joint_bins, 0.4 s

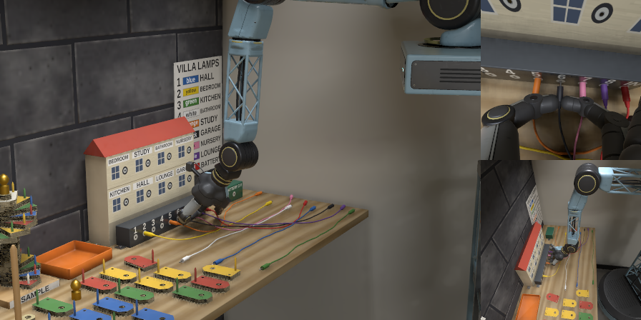R joints 23 81 4 97 7 -38 79, 750 -258 29, 59 -26 -77, -34 -94 6, 3, tips 0 -15 159, 30 127 155, 0 11 161, -30 122 160. Torso joints 826. Base. Camera 234 1792 709, 17 -96 -23, -98 -17 0

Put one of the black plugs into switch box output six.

128 128 128 125 129 131 128 0 128 128 128 128 128 128 128 128 128 128 128 128 128 128 128 128
